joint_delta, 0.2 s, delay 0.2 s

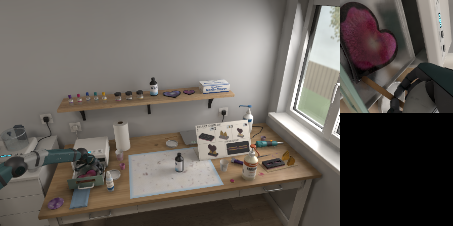R joints -37 73 44 29 -62, 694 447 62, 49 -30 -82, 10 95 -29, 0, tips 18 37 106, 19 57 107, 6 45 64. Torso joints 611. Base. Camera 790 -879 1121, 24 86 -45, 96 -28 -2

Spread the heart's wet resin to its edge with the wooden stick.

R501528439565477501t500504498i500497499m500500500 B500500500
